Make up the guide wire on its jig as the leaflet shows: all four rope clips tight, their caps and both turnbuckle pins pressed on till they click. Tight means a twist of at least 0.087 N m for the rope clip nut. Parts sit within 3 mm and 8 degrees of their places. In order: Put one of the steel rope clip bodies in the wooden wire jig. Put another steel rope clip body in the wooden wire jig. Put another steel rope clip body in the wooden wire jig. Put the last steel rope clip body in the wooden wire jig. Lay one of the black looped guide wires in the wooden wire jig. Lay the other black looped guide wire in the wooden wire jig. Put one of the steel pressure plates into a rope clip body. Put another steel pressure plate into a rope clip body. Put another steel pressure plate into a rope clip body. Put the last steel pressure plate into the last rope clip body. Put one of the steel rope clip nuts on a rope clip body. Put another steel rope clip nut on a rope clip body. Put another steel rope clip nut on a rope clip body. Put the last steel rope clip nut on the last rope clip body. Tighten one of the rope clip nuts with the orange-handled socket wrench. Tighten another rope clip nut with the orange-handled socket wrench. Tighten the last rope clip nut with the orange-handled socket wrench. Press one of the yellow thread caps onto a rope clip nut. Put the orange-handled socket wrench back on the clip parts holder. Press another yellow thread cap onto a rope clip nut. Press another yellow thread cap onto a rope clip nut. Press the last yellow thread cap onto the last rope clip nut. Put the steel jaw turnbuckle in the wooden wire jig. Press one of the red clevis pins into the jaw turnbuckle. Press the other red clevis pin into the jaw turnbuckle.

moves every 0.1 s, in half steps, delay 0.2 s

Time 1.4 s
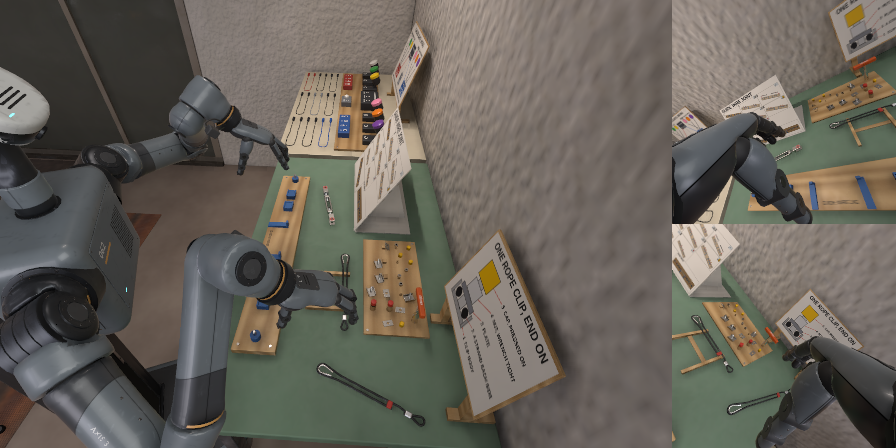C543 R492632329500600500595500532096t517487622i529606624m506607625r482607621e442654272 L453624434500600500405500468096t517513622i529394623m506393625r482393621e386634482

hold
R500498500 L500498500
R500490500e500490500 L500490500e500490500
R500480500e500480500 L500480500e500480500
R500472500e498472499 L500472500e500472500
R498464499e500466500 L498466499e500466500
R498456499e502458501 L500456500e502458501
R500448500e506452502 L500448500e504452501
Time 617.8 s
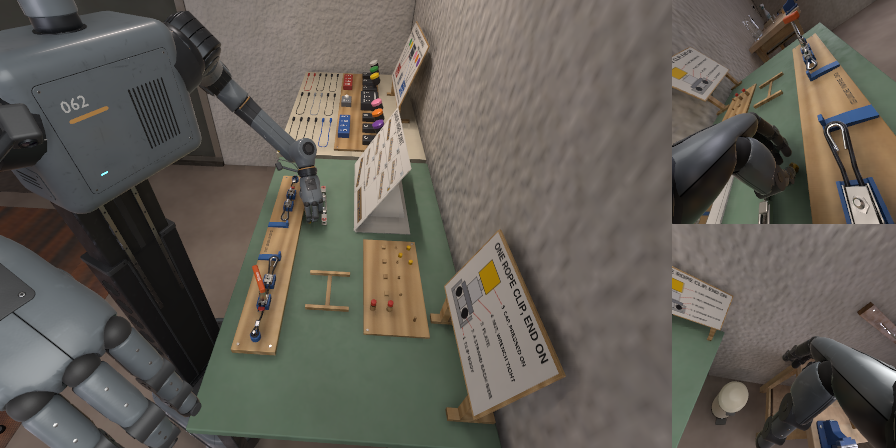C543 R458566273500600500588500452096t517487622i529606623m506607625r482607621e382589271 L480690462500600500469501595020t517470623i525433624m506435625r487460566e411586497

hold
L502496501
L502488501
L503482502
L503482502
L503486502
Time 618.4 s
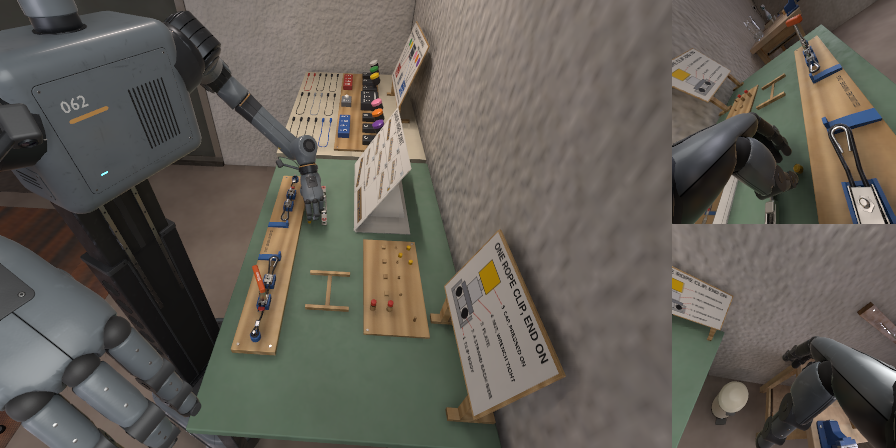C543 R458566273500600500588500452096t517487622i529606623m506607625r482607621e382589271 L480688463500600499469501595024t517473624i525433625m506433625r487459567e411584498

L502492501
hold
hold
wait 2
L497508498
L492518497
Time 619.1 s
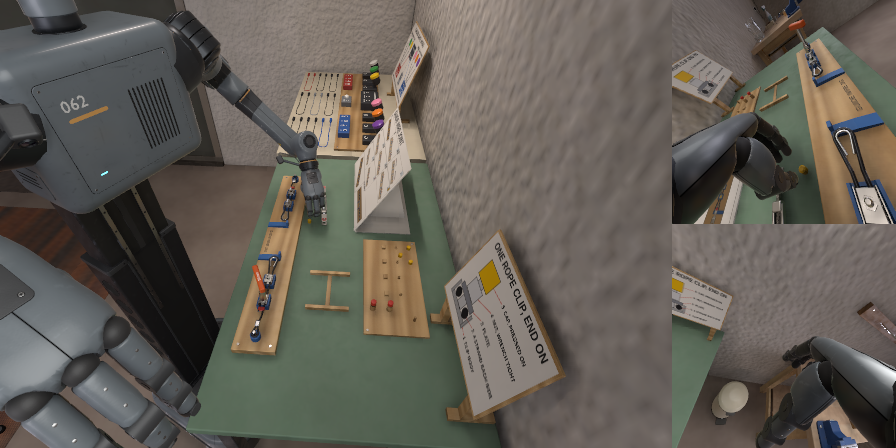C543 R458566273500600500588500452096t517487622i529606623m506607625r482607621e382589271 L481685463500600499469501595024t517473624i525433625m506433625r487459567e411583499

L491522499
L491520499
L494522498
L498522499
L500520500
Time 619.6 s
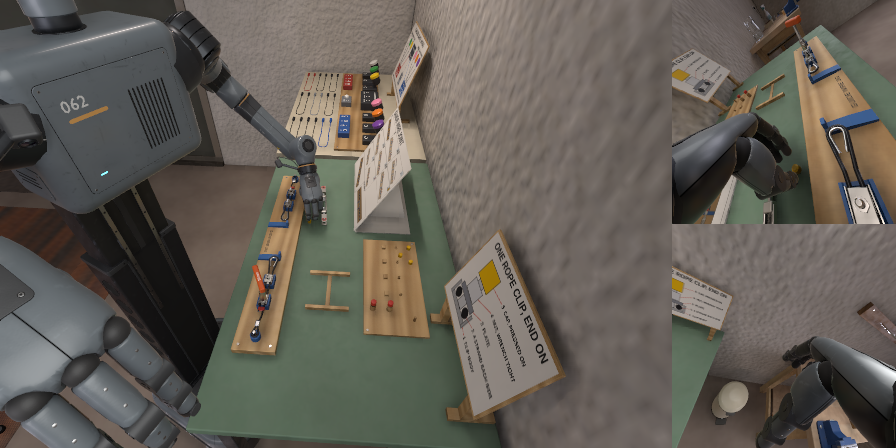C543 R458566273500600500588500452096t517487622i529606623m506607625r482607621e382589271 L479690463500600499469501595024t517473624i525433625m506433625r487459567e410586498

L500518500
L500514500
L500510500
hold
L500502500
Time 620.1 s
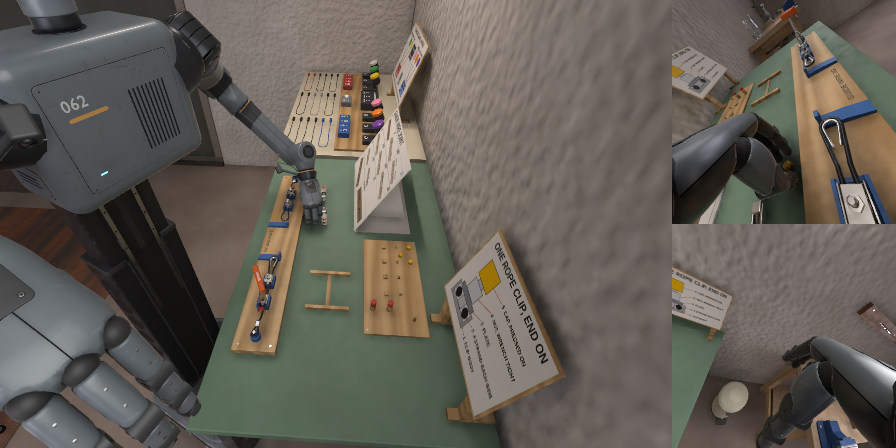C543 R458566273500600500588500452096t517487622i529606623m506607625r482607621e382589271 L479695462500600499469501595024t517473624i525433625m506433625r487459567e411589496

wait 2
Lt500494500i500505500m500505500
hold
Li500505500m500505500
Lt500494500i500505500m500505500
Lt500494500i500505500m500505500
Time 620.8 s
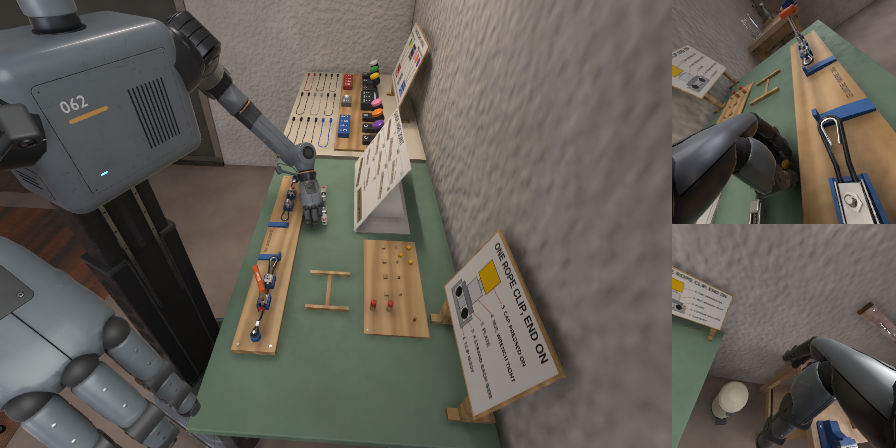C543 R458566273500600500588500452096t517487622i529606623m506607625r482607621e382589271 L479695463500600500469500595016t517469624i525437625m506437625r487459567e411590496

Lt500494500i499505500m500505500
Lt500493499i499506500m500505500
Lt500497499i499506500m500505500
Lt500494498i500502499m500501499
Lt501489497i500503498m500502498r500500498
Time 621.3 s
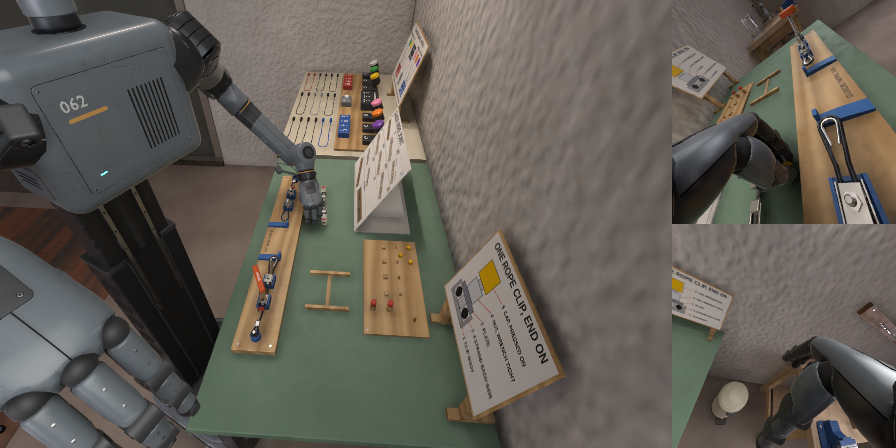C543 R458566273500600500588500452096t517487622i529606623m506607625r482607621e382589271 L479695463500600500469500595006t517466625i524443625m506443625r487459567e411590496

L500502500t501485495i500504497m500504497r500500497
hold
Li499506498m500506497r500500497
Lr500500497
hold
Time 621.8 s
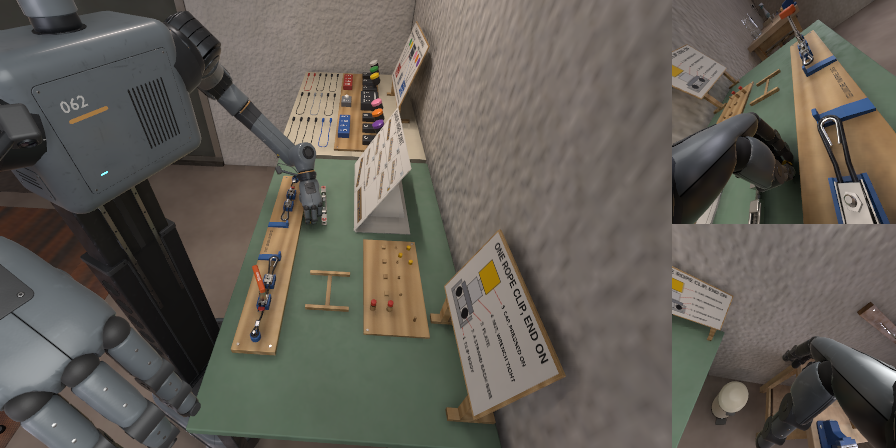C543 R458566273500600500588500452096t517487622i529606623m506607625r482607621e382589271 L479695463500600500469501595004t517463624i524443624m506443625r487459564e411590495

Lr500500497
hold
L499494502
L498482503t502488497r500499497
L493472510500492500500
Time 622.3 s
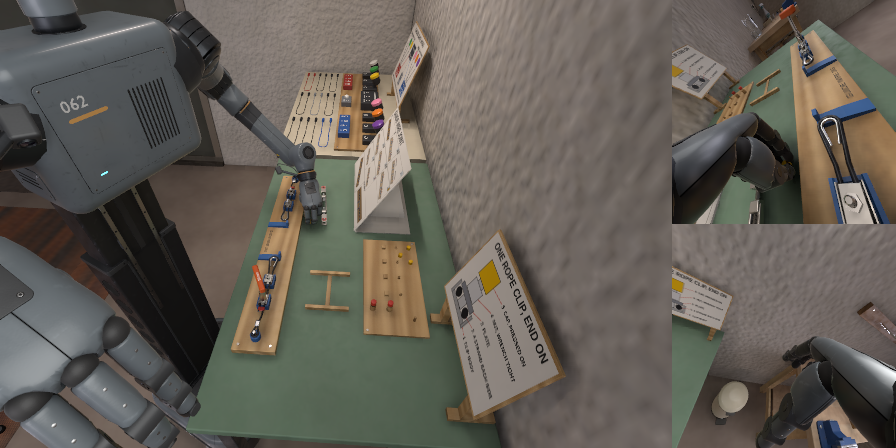C543 R458566273500600500588500452096t517487622i529606623m506607625r482607621e382589271 L479695463500600499469501595004t517463624i524443625m506443624r487459560e411589496

L485472522500480500500
L479474531500472500500
L476478535500466500500i499507498r500499499
L477480538500462500500
L477480538500462500500
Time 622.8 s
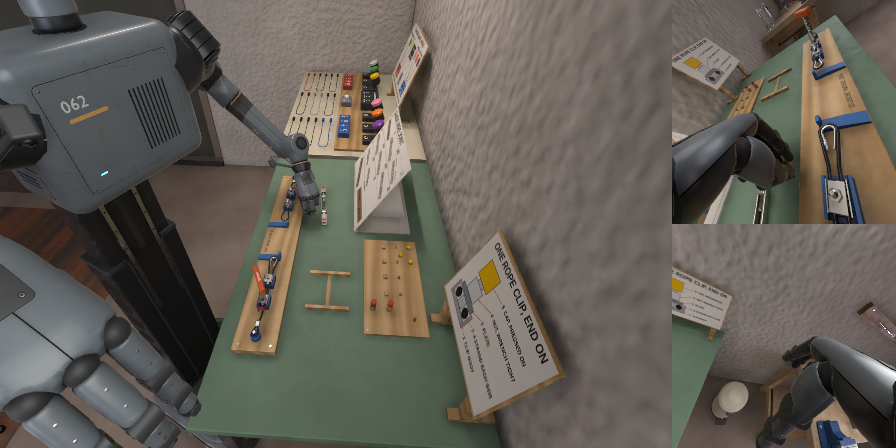C543 R458566273500600500588500452096t517487622i529606623m506607625r482607621e382589271 L475688469500600500451500587004t517463624i524443625m506443624r487458557e402583497

L477482538500462500500
L477484538500462500500
L477484538501462498500e447488474
L475482536501462498500e440500460
L475484536500462500500e435522439
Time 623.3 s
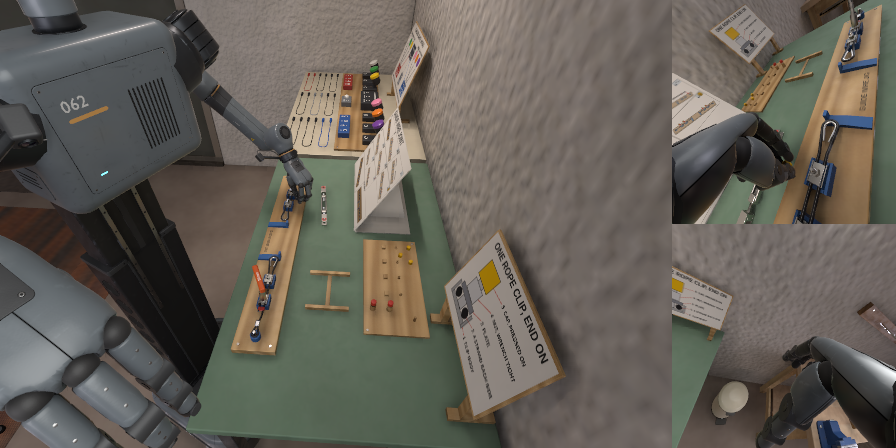C543 R458566273500600500588500452096t517487622i529606623m506607625r482607621e382589271 L469683479500600500423500564004t517463624i524443625m506443624r486457556e388577492

L475484536500462500500e437534426
L474486538500462500500e447532425
L476488539500464500500e460524434
L480494533500470500500e475516454
L484504523500482500500e488510475
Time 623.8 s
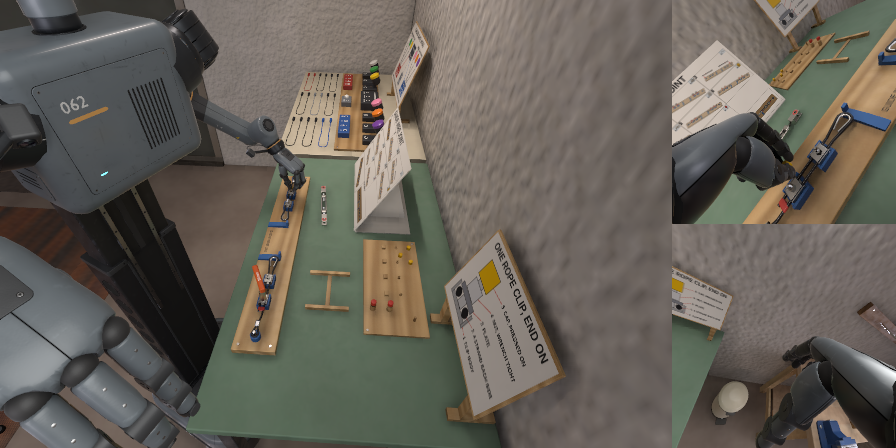C543 R458566273500600500588500452096t517487622i529606623m506607625r482607621e382589271 L463679489501600500406501533004t517463624i524443625m506443624r486457556e373584475

L490508515502492501500e497504491
hold
hold
hold
hold
hold
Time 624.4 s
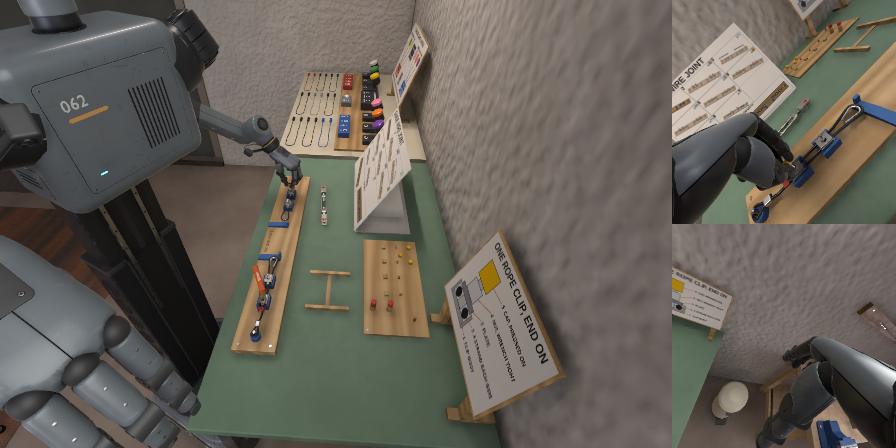C543 R458566273500600500588500452096t517487622i529606623m506607625r482607621e382589271 L460680493500600500403500525004t517463624i524443625m506443624r486457556e371585471

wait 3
L503502499
L503504499
L503504499
hold
L500502500
L500502500
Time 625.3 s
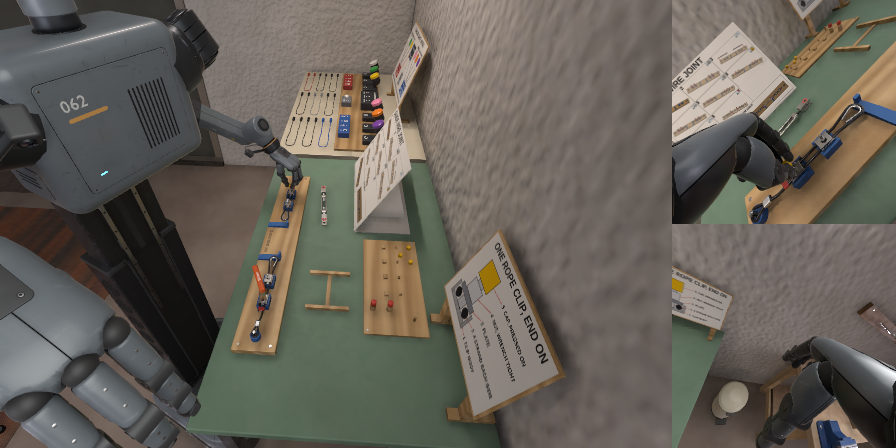C543 R458566273500600500588500452096t517487622i529606623m506607625r482607621e382589271 L461680493500600500403500525004t517463624i524443625m506443624r486457556e372586472

L500502500t500489496i499508497m500505498
L500504500
hold
L500504500
L500506500
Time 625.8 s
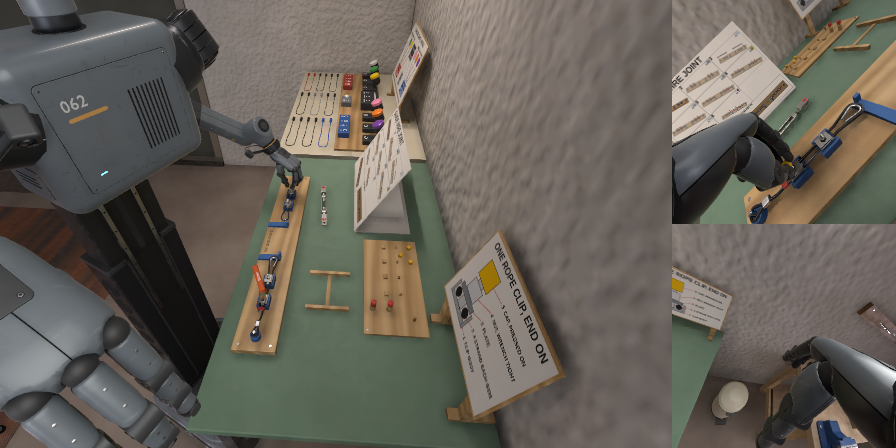C543 R458566273500600500588500452096t517487622i529606623m506607625r482607621e382589271 L461681493500600500403500525004t516463624i524444625m506443624r486457556e372586471

L500508500
L500504500
hold
hold
Lt502486495m500506497
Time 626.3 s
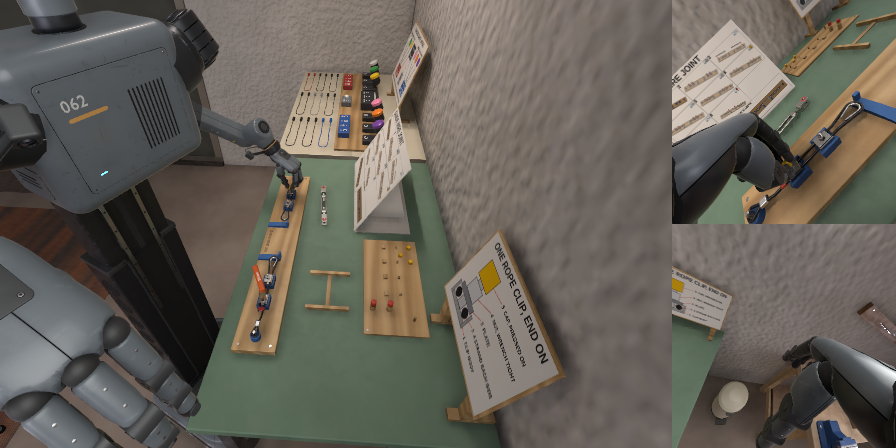C543 R458566273500600500588500452096t517487622i529606623m506607625r482607621e382589271 L461682493500600500403500525004t516464624i524444625m506443625r486457556e373587471

L500504500t503482493i499509496m500508496
L500506500t503481493i499510496m500509496
L500508500
L500510500
L500510500
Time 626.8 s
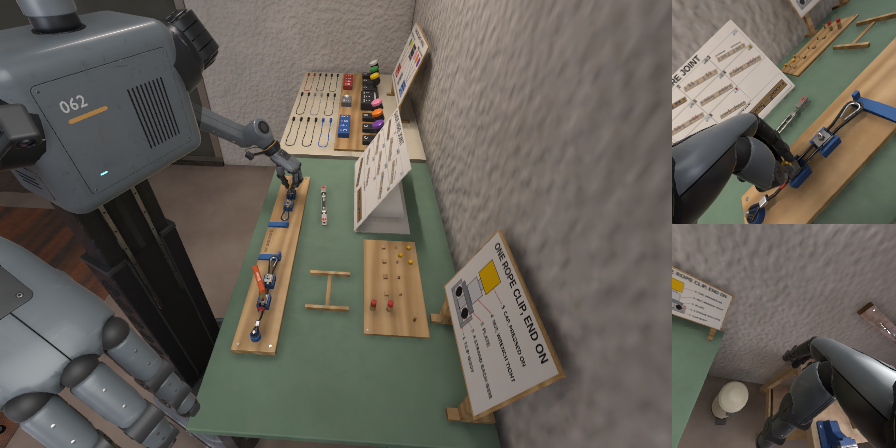C543 R458566273500600500588500452096t517487622i529606623m506607625r482607621e382589271 L461682493500600500403500525003t516463624i524444624m506444624r486457556e373587471

hold
hold
L502502501
hold
hold
hold
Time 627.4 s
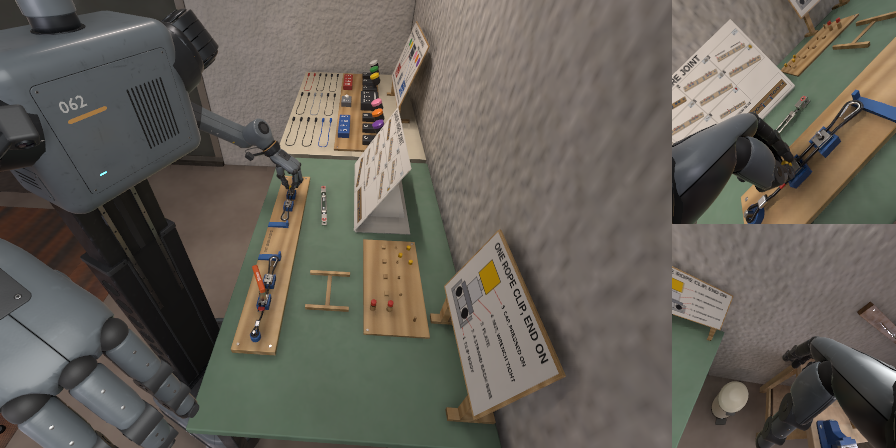C543 R458567273500600500588500452096t517487622i529606623m506607625r482607621e381589271 L461683493501600500403500525003t517463624i524444624m506444624r486457556e373587471

L500500500
hold
L502502501
hold
L500500500
hold
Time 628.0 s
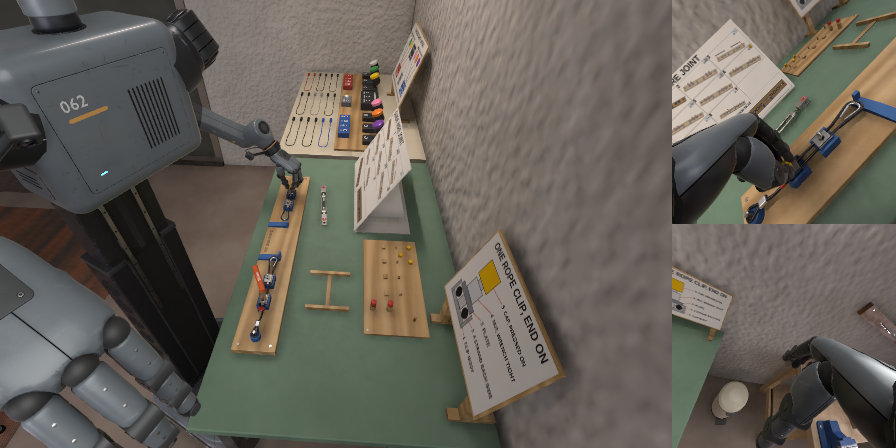C543 R458566273500600500588500452096t517487622i529606623m506607625r482607621e382589271 L461683493500600500403500525003t517463624i524444624m506444624r486457556e373587471

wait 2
Lt502485495i499508497m500507497
Lt501494499i500503499m500503499
Lt500501500i500499500m500499500
Lt500501500
Lt500501500i500498500m500498500
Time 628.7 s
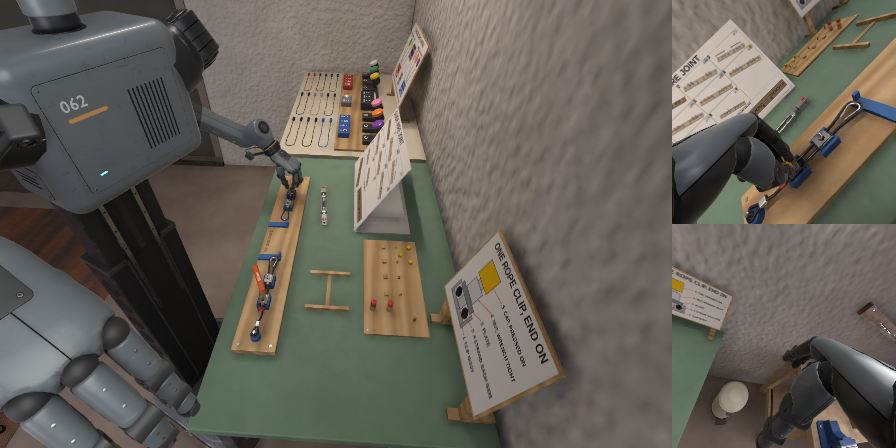C543 R458566273500600500588500452096t517487622i529606623m506607625r482607621e382589271 L461683493500600500403500525004t517464624i524444624m506443624r486457556e373587471

Lt500501500i500498500m500497500
Lt500505499i501495500m500494500r500500501
Lt500509499i501490500m500490500r500501505
Lt500507499i501493500m500493500r500501506
Lt500504500m500497500r500501505
Lr500501505
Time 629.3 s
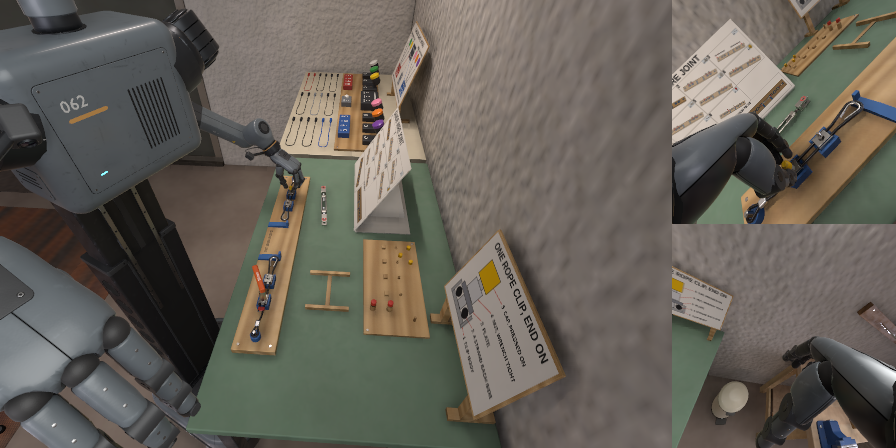C543 R458566273500600500588500452096t517487622i529606623m506607625r482607621e382589271 L461683493500600500403500525023t516473623i525434624m506433624r487458560e373587471

Lr500501505
hold
hold
L502484497500504500500t500502500i500497500m500497500
L507468490500510500500
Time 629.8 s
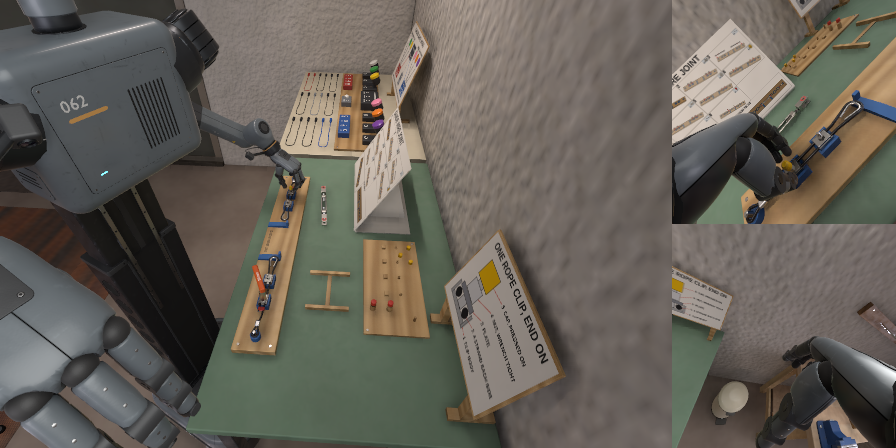C543 R458566273500600500588500452096t517487622i529606623m506607625r482607621e382589271 L461683493500600500403500525024t516474623i525433624m506433624r487460567e373587471

L517462471500520500500e498482513
L529464447500528500500e505494513
L534472439500534500500e512510508
L535482437499538502500e518528498
L535486437499538502500e523534498
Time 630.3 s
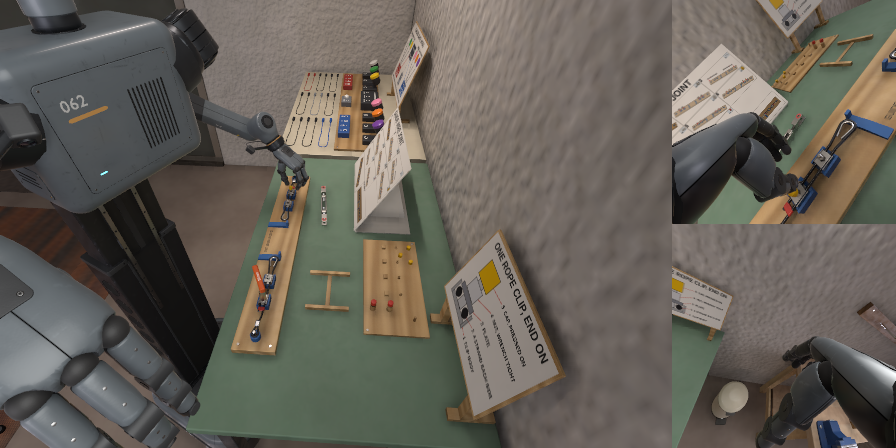C543 R458566273500600500588500452096t517487622i529606623m506607625r482607621e382589271 L466674483501600501410500545029t516476623i526431625m506430624r487460567e373585474

L535488437498536499500
L533490438498536499500
L531490436500538500500
L527492439500538500500
L527490436499538502500
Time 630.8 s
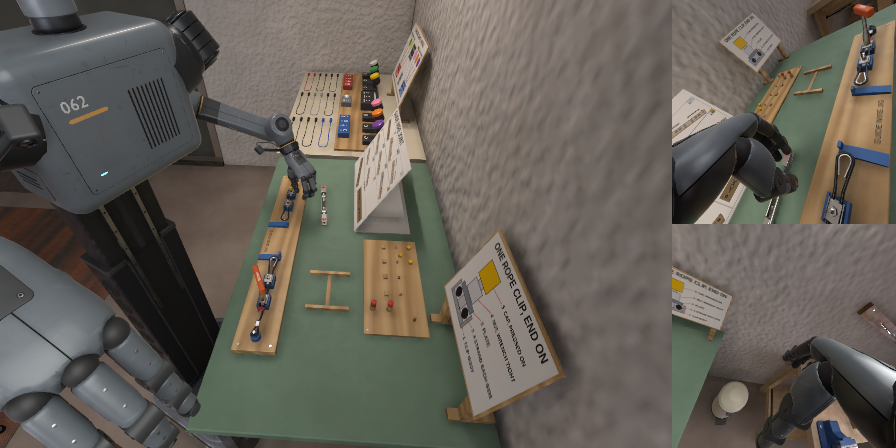C543 R458566273500600500588500452096t517487622i529606623m506607625r482607621e382589271 L475671466501600501431500573029t516476623i526431625m506430624r487460567e381590478

L523490438499536502500
L518490437498536499500
L517490436498538499500
L514490437500538500500
L510490439500536500500
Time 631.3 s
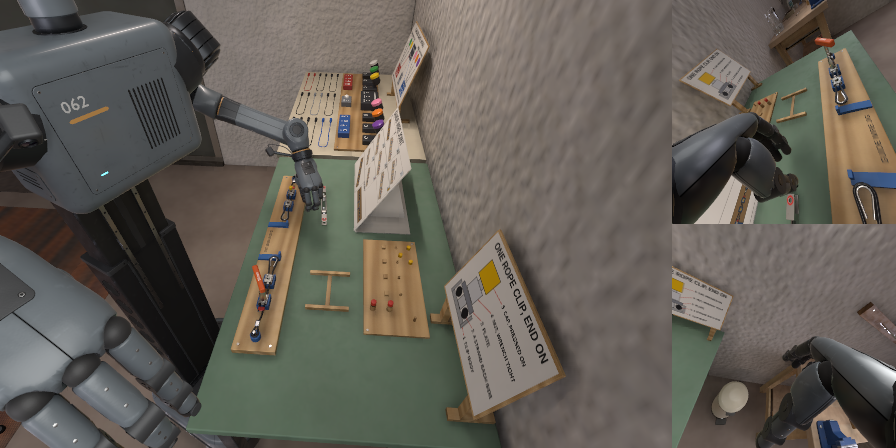C543 R458566273500600500588500452096t517487622i529606623m506607625r482607621e382589271 L480668448501600500461500592029t516476623i526431625m506430624r487460567e393593486

L507490437499536502500
L502490436499538502500
L498490438500538500500
L495490439500538500500
L493490439500536500500
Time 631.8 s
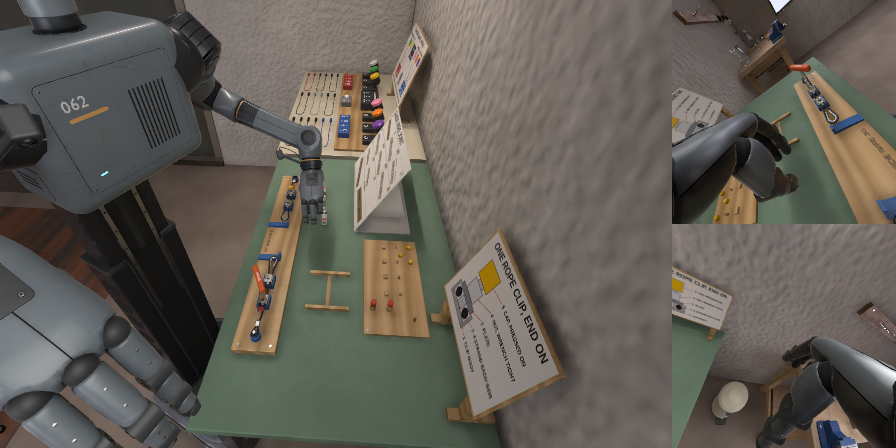C543 R458566273500600500588500452096t517487622i529606623m506607625r482607621e382589271 L481666431501600500495500600029t516476623i526431625m506430624r487460567e407596490

L488490439497536501500
L484490438497538501500
L482490442500538500500
L480490441500536500500
L474490439500536500500
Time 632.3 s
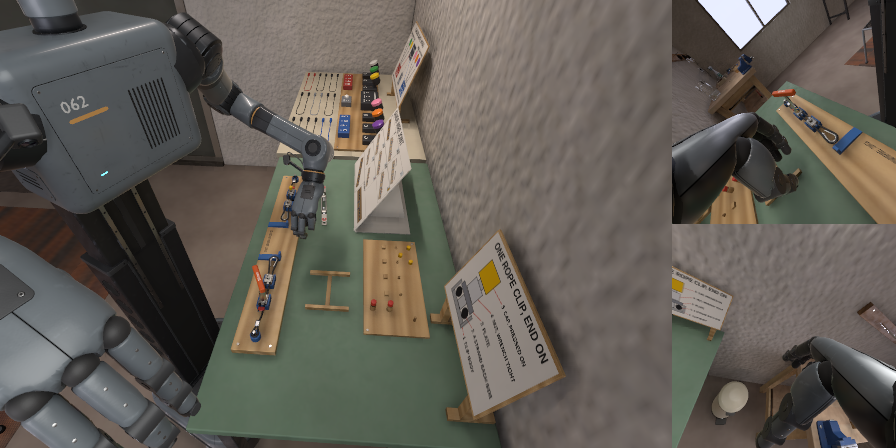C543 R458566273500600500588500452096t517487622i529606623m506607625r482607621e382589271 L478663417501600500527500596029t516476623i526431625m506430624r487460567e419599490

L471490439500536500500
L468488440499538502500
L468490440499538502500
L464490439500536500500
L461490440500536500500
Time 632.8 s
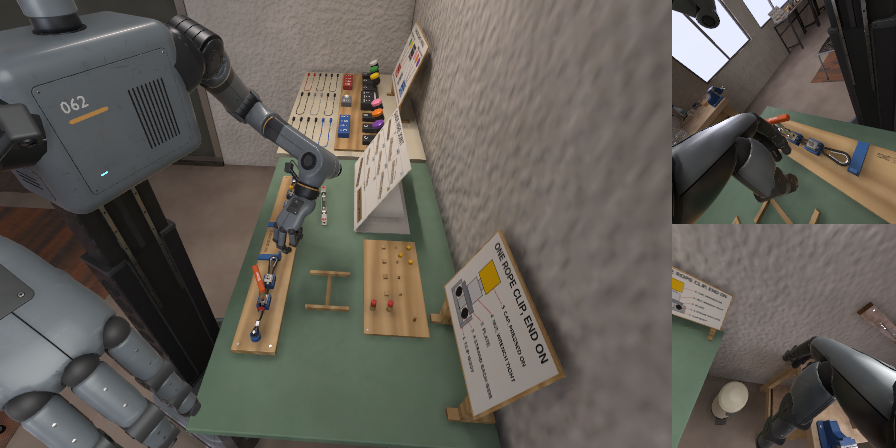C543 R458566273500600500588500452096t517487622i529606623m506607625r482607621e382589271 L469661399501600500561500579029t516476623i526431625m506430624r487460567e436605485

L461490440499538502500
L459490439499538502500
L458494440499534502500e534528446
L459496446500530500500e527526446
L467500456500524500500
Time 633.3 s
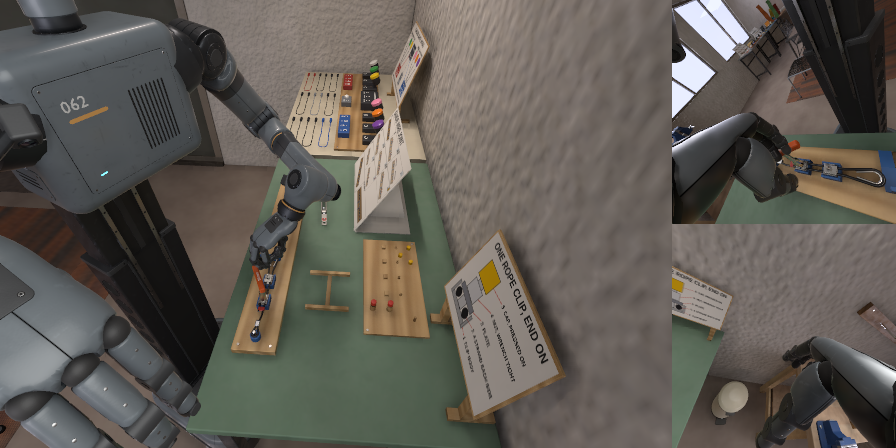C543 R458566273500600500588500452096t517487622i529606623m506607625r482607621e382589271 L460658385501600500583500556029t516476623i526431625m506430624r487460567e447610475

L477504470499516502500
L488504485499508502500
hold
hold
hold
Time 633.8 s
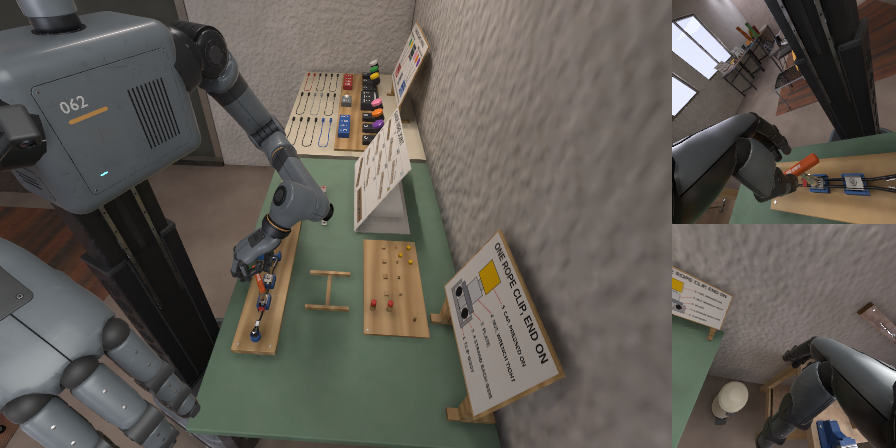C543 R458566273500600500588500452096t517487622i529606623m506607625r482607621e382589271 L453659376500600499591500542029t516476623i526431625m506430624r487460567e452615465

hold
hold
L498510499
L497522501
L499528502
L500526500
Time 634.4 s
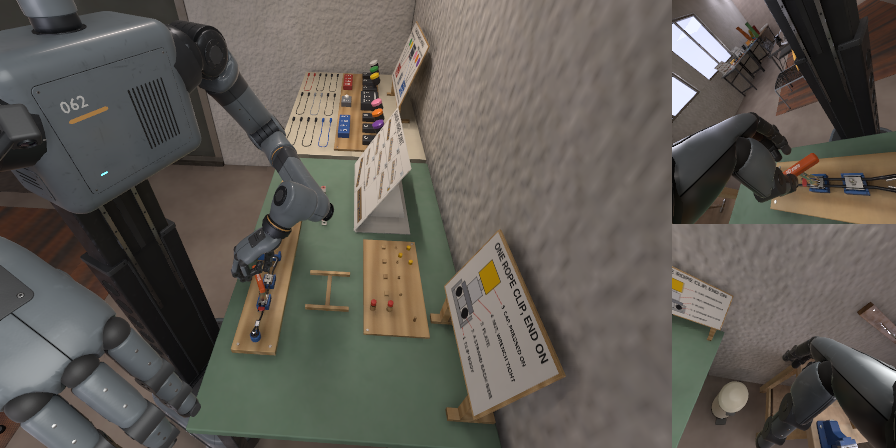C543 R458566273500600500588500452096t517487622i529606623m506607625r482607621e382589271 L453660376500600499591500542029t516476623i526431625m506430624r487460567e451615465

L500522500
L498514499
L498508499
hold
hold
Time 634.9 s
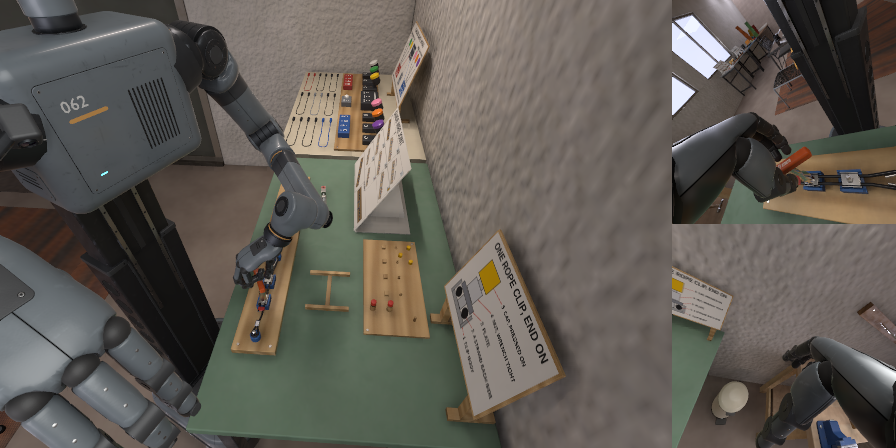C543 R458566273500600500588500452096t517487622i529606623m506607625r482607621e382589271 L453666376500600499591500542029t516476623i526431625m506430624r487460567e451615465

hold
L502500501500502500500t501494500i500504500m500505500
L502500501500504500500
Li500505500m500505500
Lt500496500i500505500m500505500
Lt500497500i500505500m500505500
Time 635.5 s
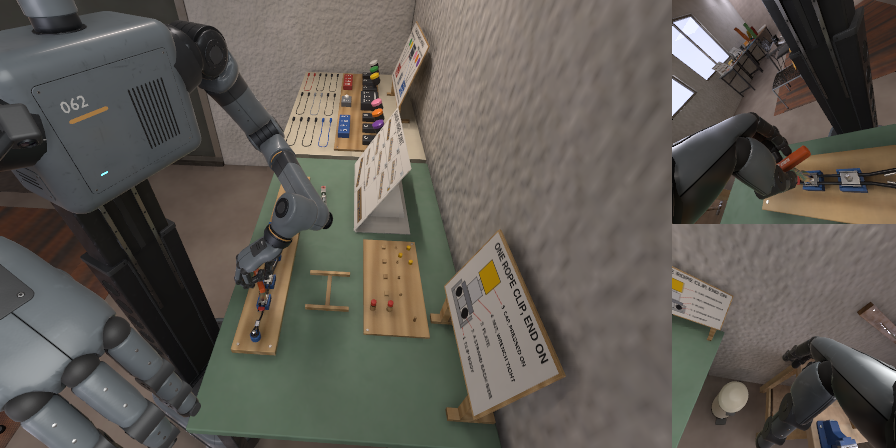C543 R458566273500600500588500452096t517487622i529606623m506607625r482607621e382589271 L453666376500600499591500541019t517470623i525434625m506435624r487460567e451615464

Lt500497500i500505500m500505500
L500498500t500496500i500505500m500505500
L500496500t500501500i500505500m500501500
L500494500t500497499i500501499m500501499
L500492500t501491497i500503498m500503498r500500498
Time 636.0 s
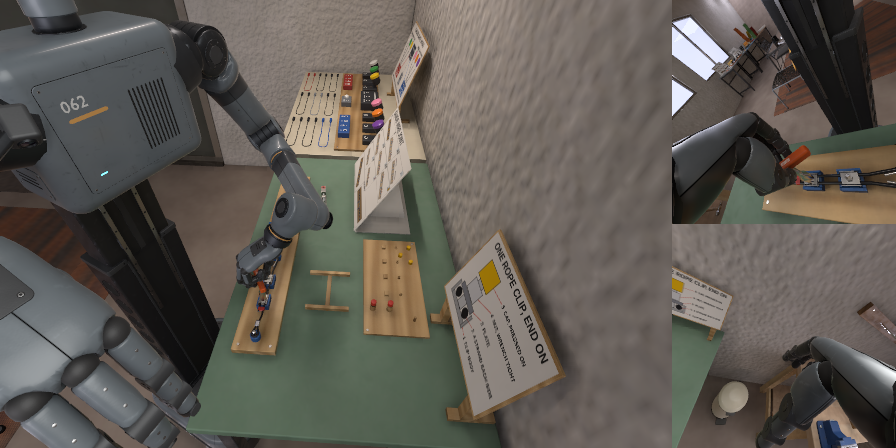C543 R458566273500600500588500452096t517487622i529606623m506607625r482607621e382589271 L453666376500600499591500541012t517469624i525441625m506441625r487460567e451615464

Lt501485495i500504498m500506497r500500497
Lt501485495i500506498m500507497
L500500500t501487496r500500497
Li499507498r500500497
hold
Lr500500497
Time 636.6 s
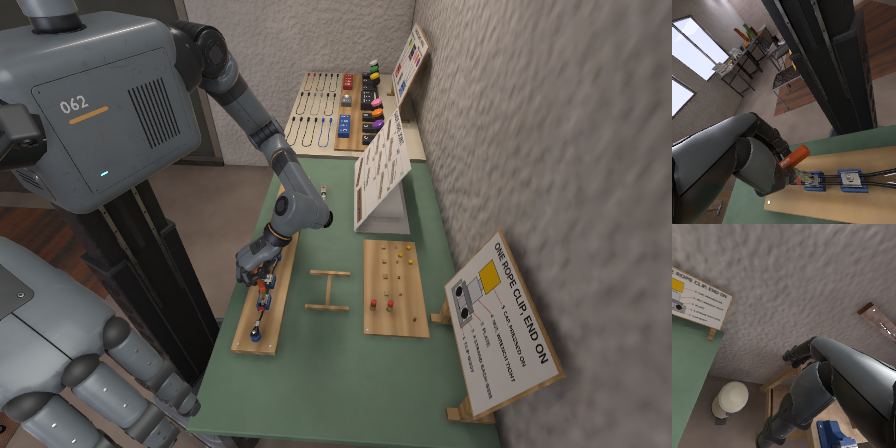C543 R458566273500600500588500452096t517487622i529606623m506607625r482607621e382589271 L453665376500600499591500541009t517466623i525440624m506441624r487460563e451615464

hold
Le533482508
L501498498r500499497e568460517
Le581448516
L502500501500500500500e580446511
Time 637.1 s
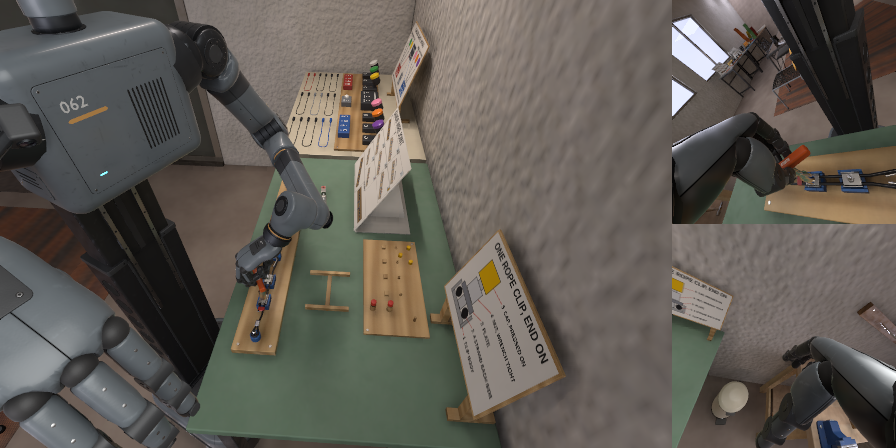C543 R458566273500600500588500452096t517487622i529606623m506607625r482607621e382589271 L453665376500600499591500541009t517467623i525441624m506441624r487459559e458611466

Le577442504
L500500500r500499499e572440498
Le566440492
Le562442487
Le558440482
